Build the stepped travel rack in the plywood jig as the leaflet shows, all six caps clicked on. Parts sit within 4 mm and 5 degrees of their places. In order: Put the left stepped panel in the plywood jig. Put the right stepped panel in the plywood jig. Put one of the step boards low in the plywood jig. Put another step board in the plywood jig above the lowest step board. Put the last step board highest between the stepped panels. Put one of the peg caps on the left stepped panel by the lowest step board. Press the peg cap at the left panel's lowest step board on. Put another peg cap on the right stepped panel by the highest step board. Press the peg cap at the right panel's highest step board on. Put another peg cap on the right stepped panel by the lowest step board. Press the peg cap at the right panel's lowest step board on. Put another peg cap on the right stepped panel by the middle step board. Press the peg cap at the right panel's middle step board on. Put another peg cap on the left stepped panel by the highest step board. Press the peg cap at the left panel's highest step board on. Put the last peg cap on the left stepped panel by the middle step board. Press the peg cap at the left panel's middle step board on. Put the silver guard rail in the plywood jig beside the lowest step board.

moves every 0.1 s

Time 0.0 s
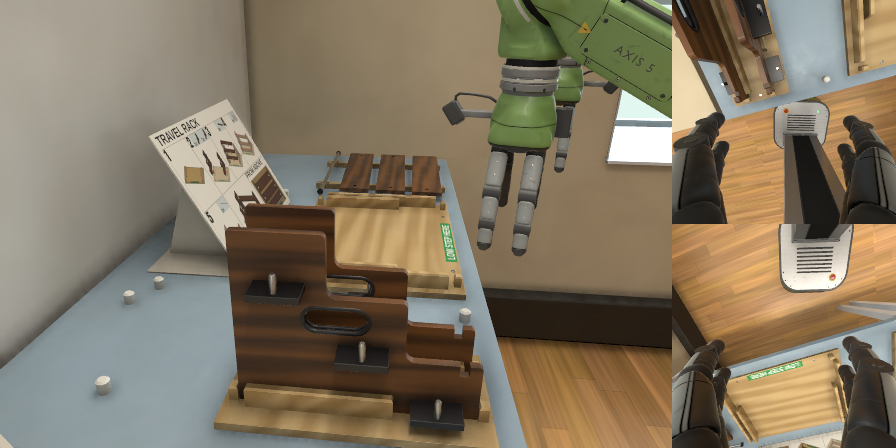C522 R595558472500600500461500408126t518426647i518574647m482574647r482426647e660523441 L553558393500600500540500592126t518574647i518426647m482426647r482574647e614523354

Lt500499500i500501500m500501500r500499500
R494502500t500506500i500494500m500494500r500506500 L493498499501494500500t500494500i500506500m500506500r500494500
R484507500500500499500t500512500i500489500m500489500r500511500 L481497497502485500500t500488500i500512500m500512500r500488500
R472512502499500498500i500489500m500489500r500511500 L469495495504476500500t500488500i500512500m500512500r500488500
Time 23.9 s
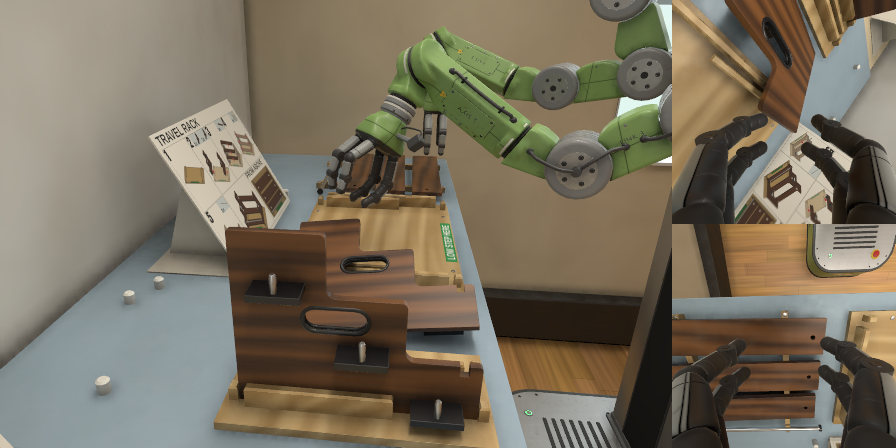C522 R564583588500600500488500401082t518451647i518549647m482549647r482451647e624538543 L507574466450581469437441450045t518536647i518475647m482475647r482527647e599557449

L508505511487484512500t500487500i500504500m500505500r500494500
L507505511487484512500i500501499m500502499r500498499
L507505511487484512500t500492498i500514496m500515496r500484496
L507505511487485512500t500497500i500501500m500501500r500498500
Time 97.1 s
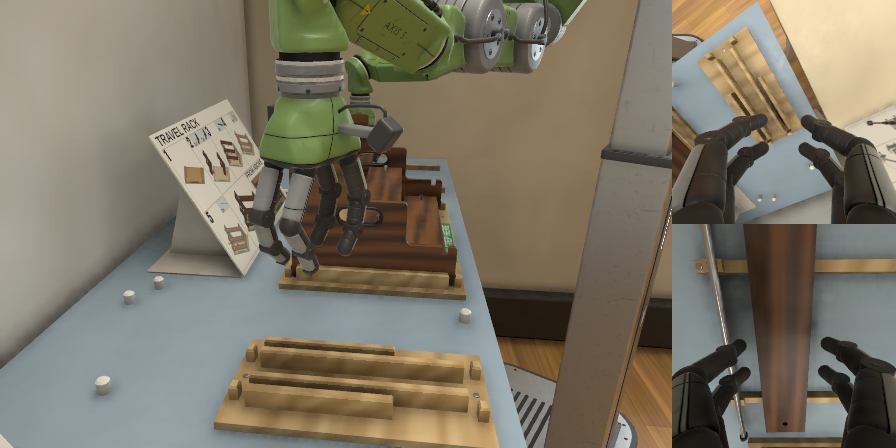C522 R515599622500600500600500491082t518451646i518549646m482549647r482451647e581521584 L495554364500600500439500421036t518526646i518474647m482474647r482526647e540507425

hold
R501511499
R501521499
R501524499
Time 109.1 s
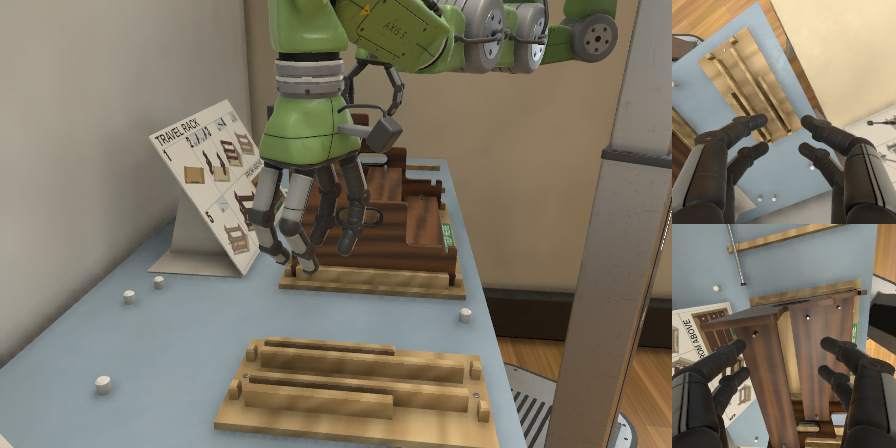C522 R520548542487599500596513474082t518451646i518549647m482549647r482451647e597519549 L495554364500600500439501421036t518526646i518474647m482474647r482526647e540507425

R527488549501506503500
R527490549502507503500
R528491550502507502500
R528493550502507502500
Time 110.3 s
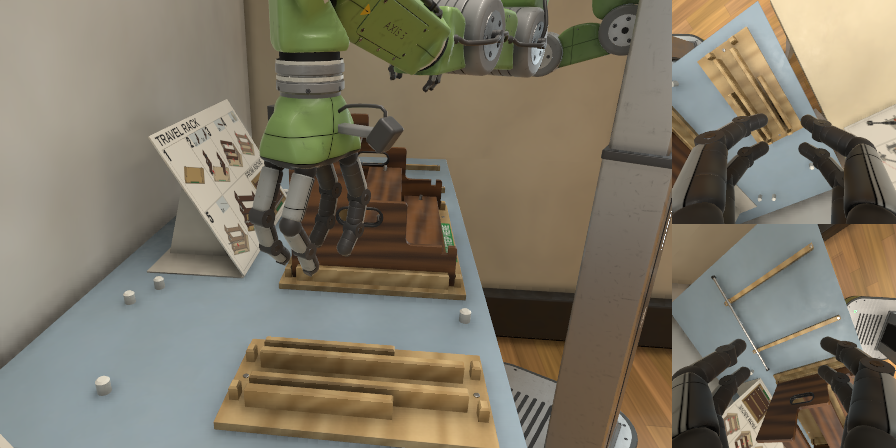C522 R551542604479597512581524447082t518451646i518549647m482549647r482451647e619522562 L495554364500600500439500421036t518526646i518474647m482474647r482526647e540507425

R529501549501508498500
R530500548500508498500
R531499548499508497500
R532500548498507496500
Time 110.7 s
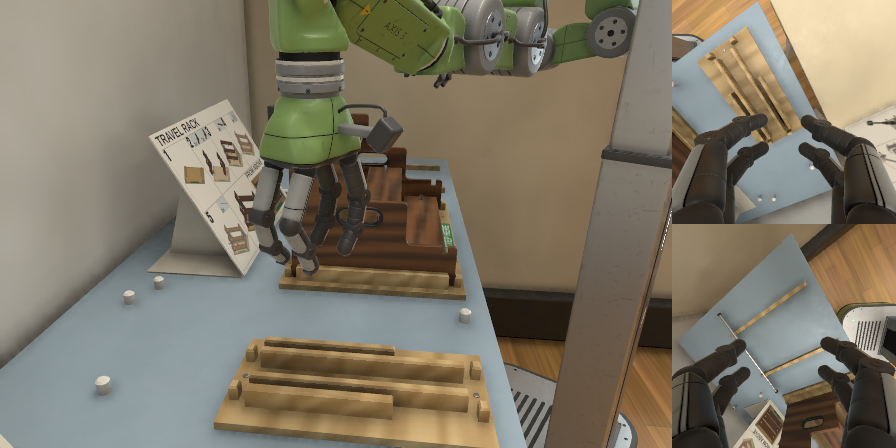C522 R564542627485598513575520437082t518451646i518549647m482549647r482451647e619519571 L495554364500600500439500421036t518526646i518474647m482474647r482526647e540507424

R532500547498507496500
R533499546497507496500
R534498545496507495500
R535497544495506494500
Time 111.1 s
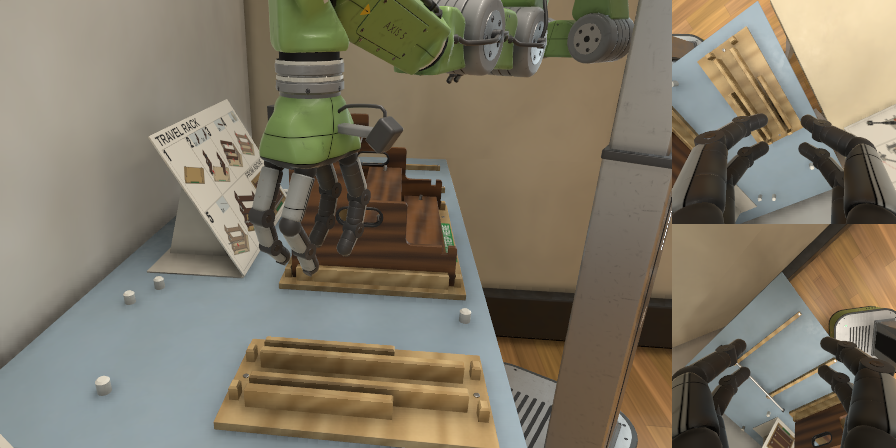C522 R576542644491599509570512430082t518451646i518549647m482549647r482451647e618514580 L495554364500600500439500421036t518526646i518474647m482474647r482526647e540507424

R534497542494505494500
R530498535495504495500
R523498526496504496500
R513498514498502497500
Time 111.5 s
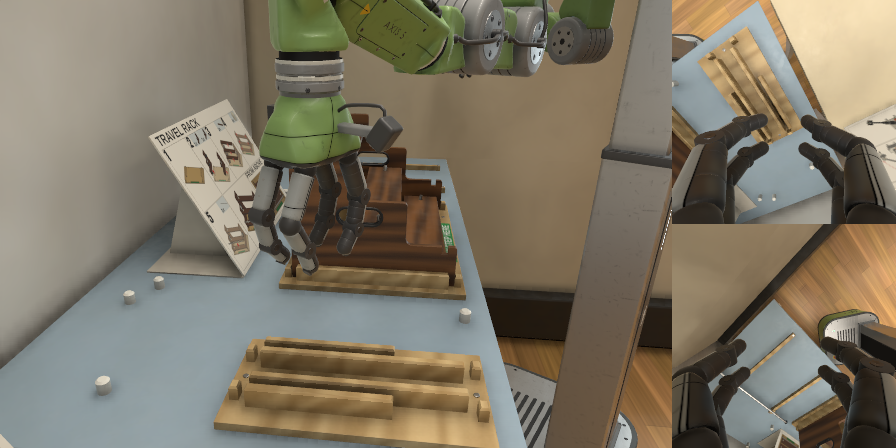C522 R588541658499600500566501425082t518451646i518549647m482549647r482451647e618505592 L495554364500600500439500421036t518526646i518474647m482474647r482526647e540507424

R505499504
hold
hold
hold
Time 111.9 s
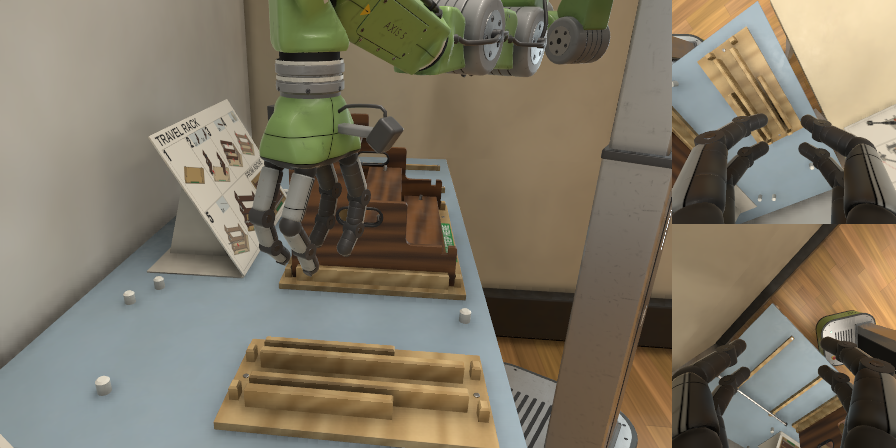C522 R589541659500600500566500425082t518451646i518549647m482549647r482451647e618504593 L495554364500600500439500421036t518526646i518474647m482474647r482526647e540507424

hold
R502501501
R502501501
hold
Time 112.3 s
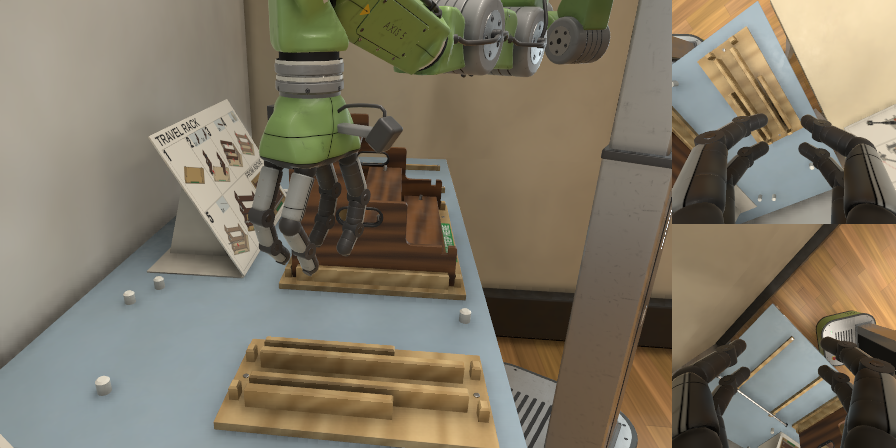C522 R589541659500600500566500425082t518451646i518549647m482549647r482451647e618505593 L495554364500600500439500421036t518526646i518474647m482474647r482526647e540507424

hold
hold
Lt500490502i500503502m500502502r500497502
Lt500470502i500505506m500504506r500495506
Lt500451494i500512508m500512507r500488507
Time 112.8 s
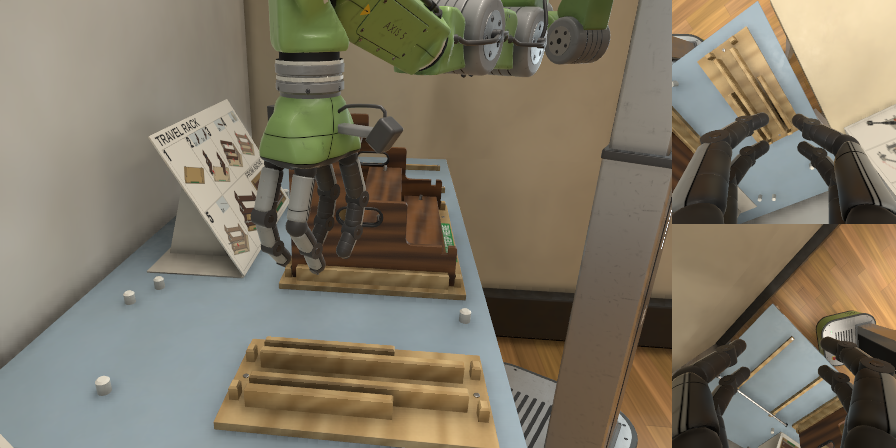C522 R589541659500600500566500425082t518451646i518549647m482549647r482451647e618505593 L495554364500600500439500421017t518509649i518476651m482475651r482524651e540507424

Lt500444483i500517506m500517506r500483506
Lt500462484i500512503m500512503r500488503
Li500511500
Lt500485489m500504500r500496500
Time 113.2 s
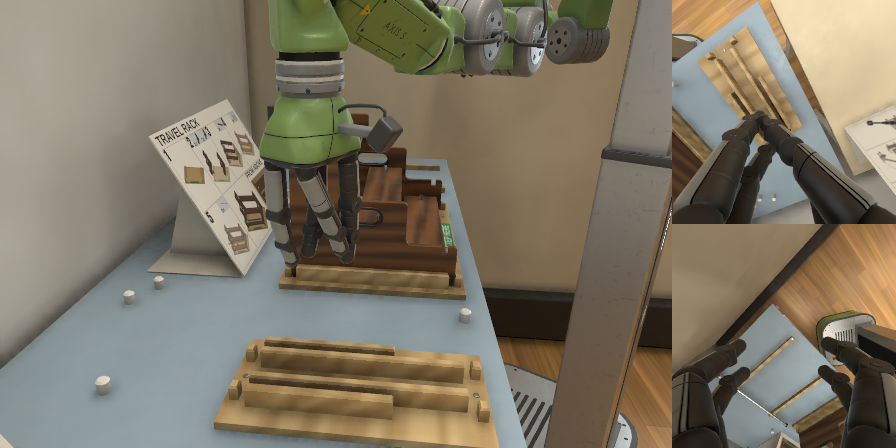C522 R589541659500600500566500425082t518451646i518549647m482549647r482451647e618505593 L495554364500600500439500421000t518479645i518470657m482488655r482511655e540507424

Lt498491493i500518496m500505497r500495497
Lt493502498i500530482m500507486r500493486
Lt486515501i500523466m500504467r500496467
Lt485520501i500517457m500499458r500504458
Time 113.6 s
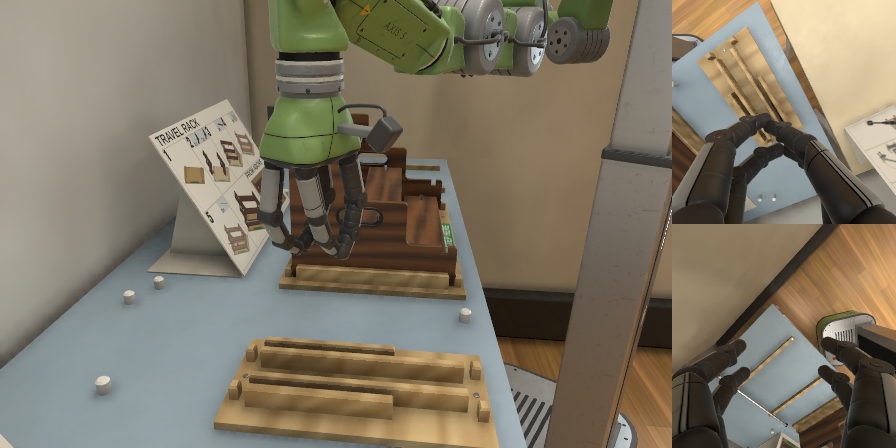C522 R589541659500600500566500425082t518451646i518549647m482549647r482451647e618505593 L495554364500600500439500421000t508488645i518483643m482494637r482506637e540507424

Lt490515501i500510460m500496468r500505465
Lt497505499m500495481r500502481
Lt497503499i500495493r500502496
Lt498503500i500498497m500497496r500502498
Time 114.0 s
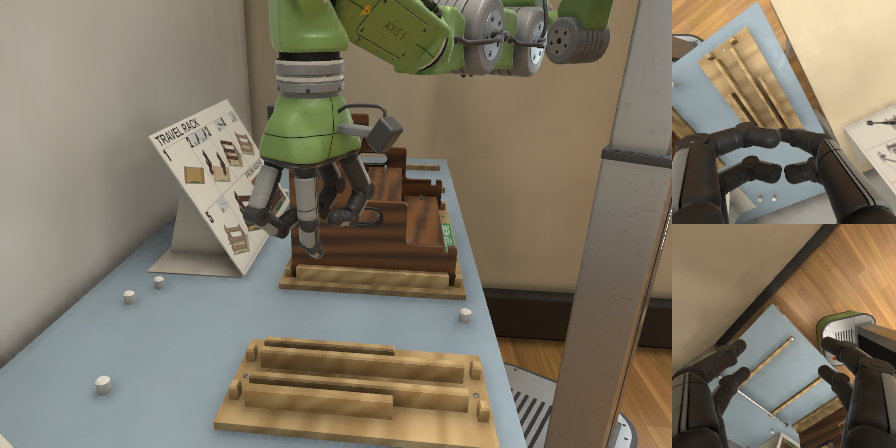C522 R589541659500600500566500425082t518451646i518549647m482549647r482451647e618505593 L495554364500600500439500421000t501499646i518488610m482490610r482509611e540507424

Lt506511504i500506503m500499498r500502498
Lt512515506
Lt512515505
Lt512515503i500507502
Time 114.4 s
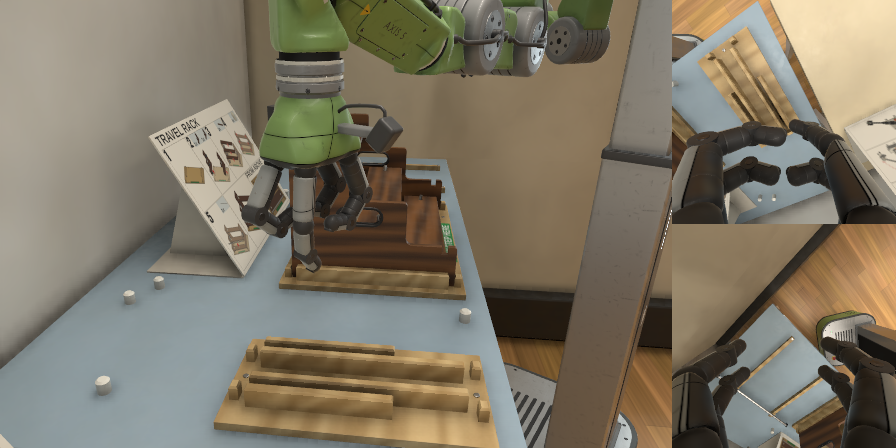C522 R589541659500600500566500425082t518451646i518549647m482549647r482451647e618505593 L495554364500600500439500421005t512515652i518494613m482489609r482511608e540507424

Lt508515501i500507502
Lt505515500i500506502
Lt502515499i500503504
Lt501514498i500500505
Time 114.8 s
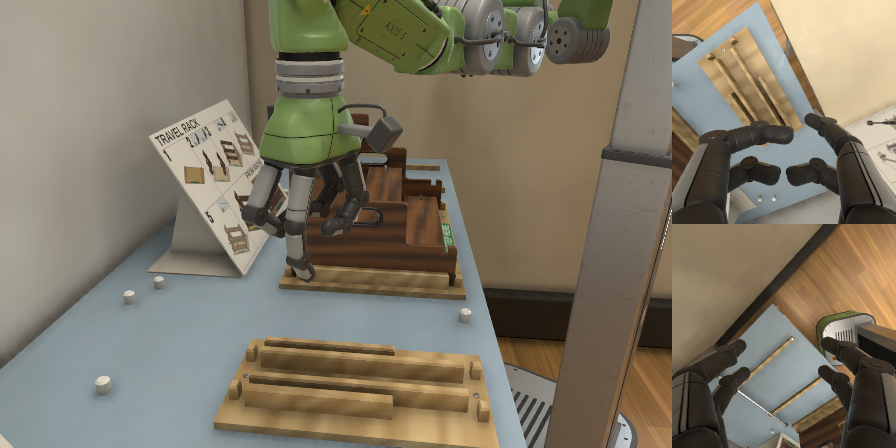C522 R589541659500600500566500425082t518451646i518549647m482549647r482451647e618505593 L495554364500600500439500421017t518533652i518500617m482489609r482511608e540507424

Lt500512498i500499505
Lt500506498i500498505
Lt500501498i500498505
Li500498505
Lt500497499i500498505
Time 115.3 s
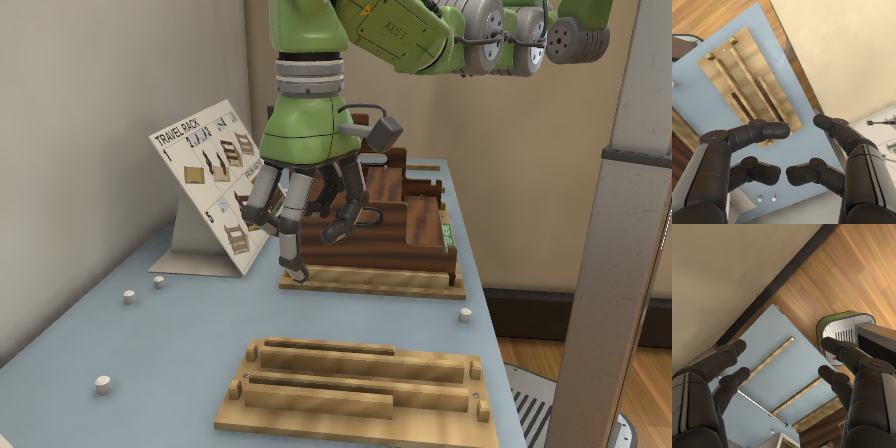C522 R589541659500600500566500425082t518451646i518549647m482549647r482451647e618505593 L495554364500600500439500421027t518540649i518497626m482489609r482511608e540507424

Lt500496499i500498505
Lt500496498i500498505
L502499501t500496498i500497505
L502500503t500497498i500497505
Lt500496498i500497505
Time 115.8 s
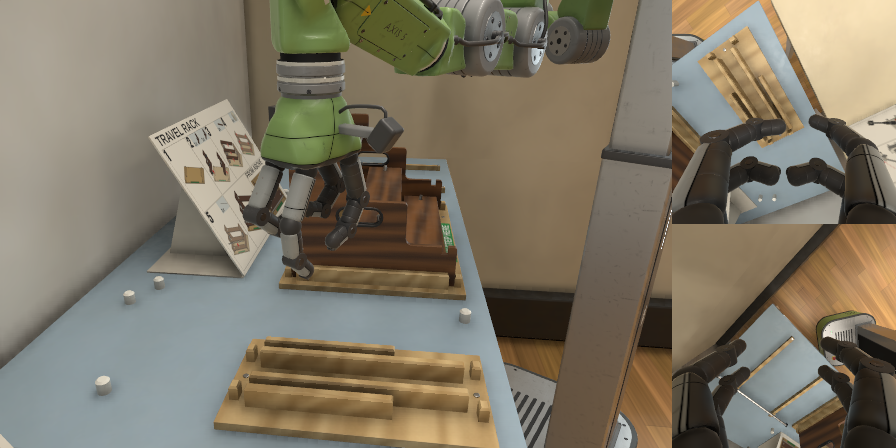C522 R589541659500600500566500425082t518451646i518549647m482549647r482451647e618505593 L496555365500600500439500421025t518534646i518493633m482489609r482511608e540507425

Lt500496498i500496505
Lt500496498i500496505
Lt500496498i500496505
Lt500496498i500496504
Lt500496497i500495504 B499505500
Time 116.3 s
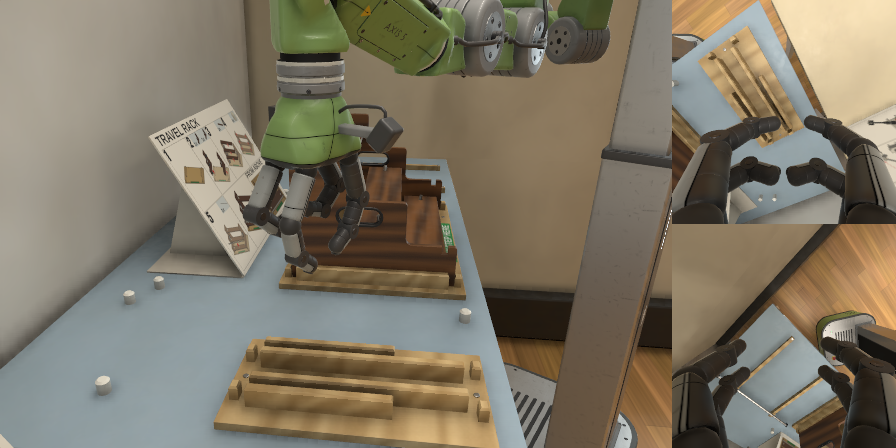C522 R589541659500600500566500425082t518451646i518549647m482549647r482451647e618505593 L496555365500600500439500421024t518528643i518488639m482489609r482511608e540508425

Lt500496497i500495504 B496513500
Lt500496497i500495504 B493522500
Lt500497498i500496504 B491530500
Li500495504 B489538500
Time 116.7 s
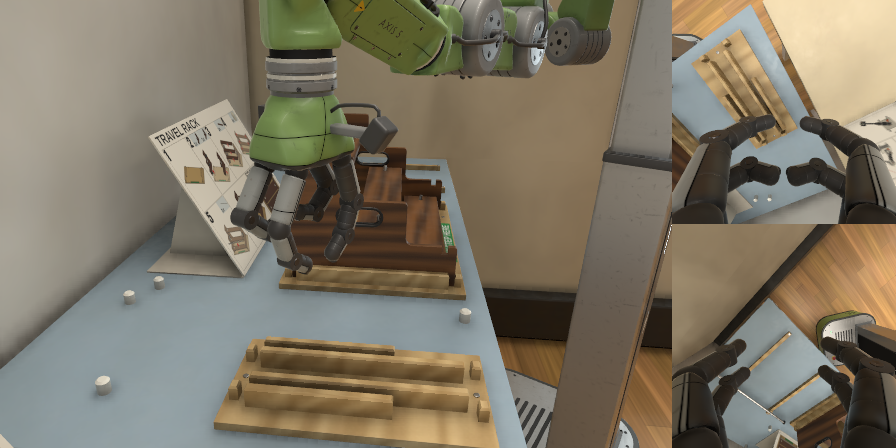C522 R587542653500600500566500425082t518451646i518549647m482549647r482451647e615505585 L493554358500600500439500421025t518523640i518482644m482489609r482511608e538508417

B487545500
Li500498501 B485551500
L500500499 B484556500
B483559500
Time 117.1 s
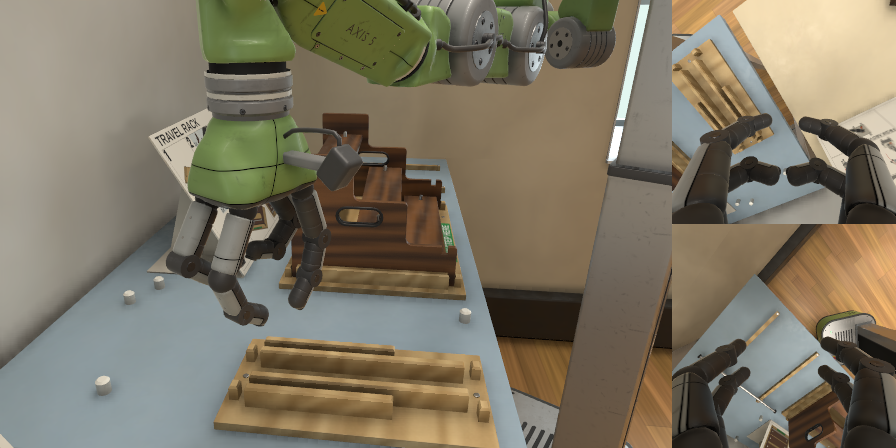C522 R579542631500600500566500425082t518451646i518549647m482549647r482451647e607505565 L485554337500600500439500421028t518523640i518479647m482489609r482511608e530508397

B483561501
B482562501
R501500500 B482562500
B482560500
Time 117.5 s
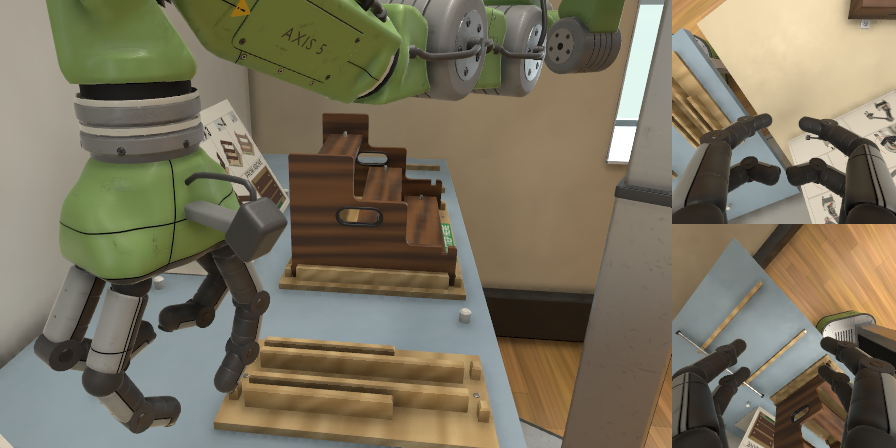C522 R569541606500600500566500425082t518451646i518549647m482549647r482451647e598505539 L475555311500600500439500421028t518523639i518479646m482489609r482511608e520507371

B484557500
B485553500
B486547500
B488541500
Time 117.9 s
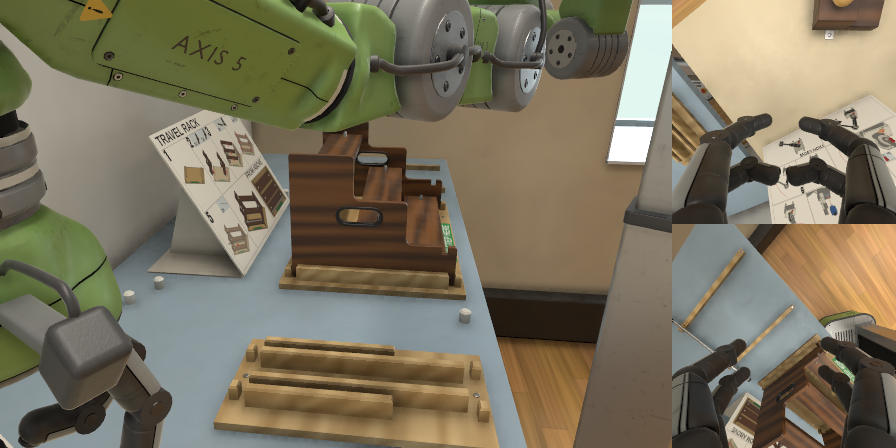C522 R560541583500600500566500425082t518451646i518549647m482549647r482451647e589505518 L467555288500600500439500420028t518523639i518479646m482489609r482511608e512507350

B490534500
B493526500
B495517500
B498509500
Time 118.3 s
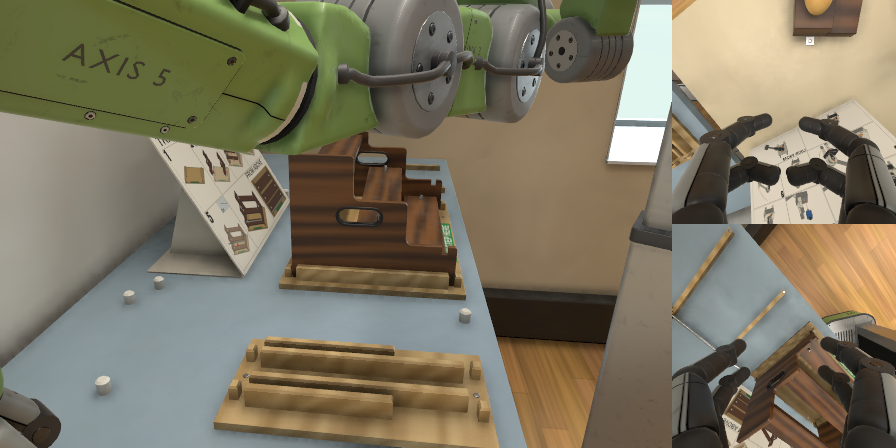C522 R556541572500600500566500425082t518451646i518549647m482549647r482451647e585505507 L463555277500600500439501420028t518523639i518479646m482489609r482511608e508508339

hold
hold
hold
hold
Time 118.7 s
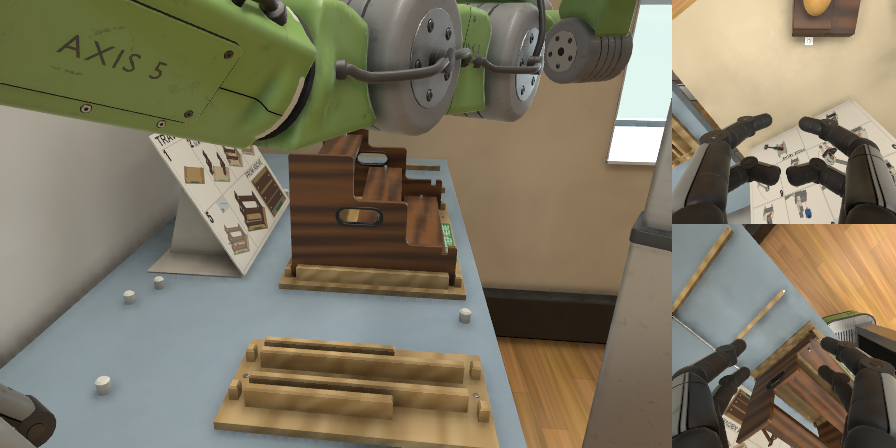C522 R556542573500600500566500425082t518451646i518549647m482549647r482451647e585505506 L463554278500600500439500420028t518523639i518479646m482489609r482511608e508508338

hold
hold
hold
hold
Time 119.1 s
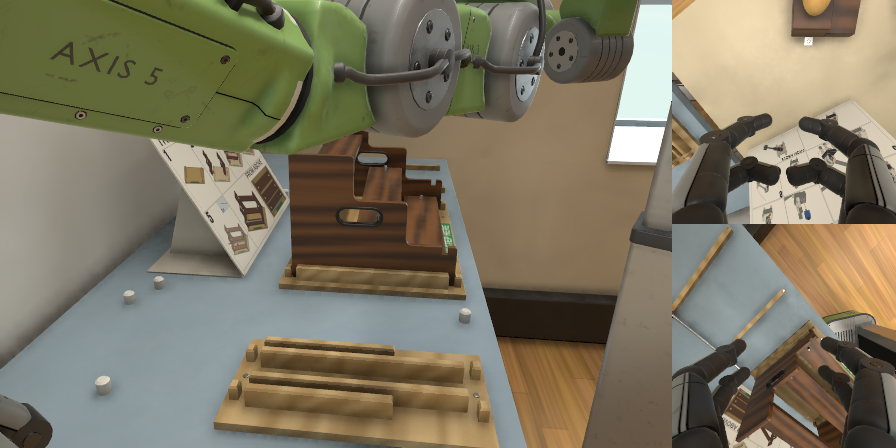C522 R556541572500600500566500425082t518451646i518549647m482549647r482451647e585505506 L463555277500600500439501420028t518523639i518479646m482489609r482511608e508507337

hold
L500498513498505500500
L497499526496510499500
L494500538494514498500
